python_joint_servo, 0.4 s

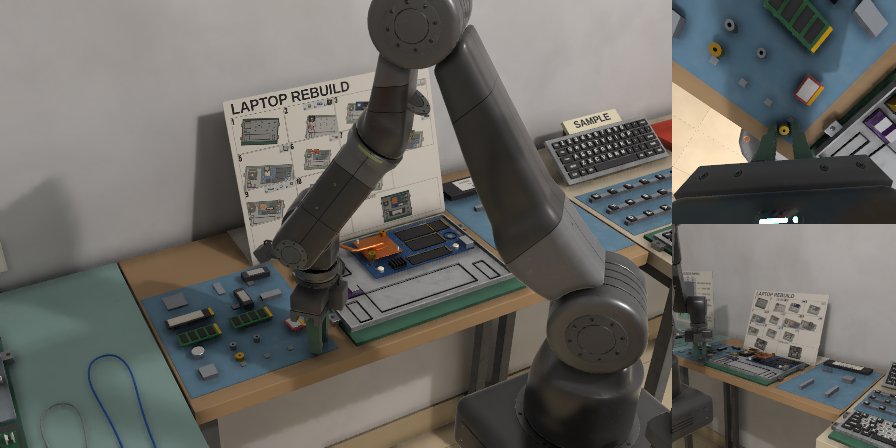R joints -46 41 106 0 33 0, 384 239 16, -1 0 -100, 71 -71 0, 19. Torso joints 433. Base. Camera -507 653 835, 76 -38 -52, -45 -89 -1
arm.servo_j([-0.796, 0.713, 1.855, 0.005, 0.578, 0.006])
arm.gripper.move(0.019)
torso.move(0.433)
base.move(0.000, 0.000, 0.000)

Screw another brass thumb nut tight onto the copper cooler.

arm.servo_j([-0.793, 0.680, 1.849, 0.004, 0.617, -0.006])
arm.gripper.move(0.000)
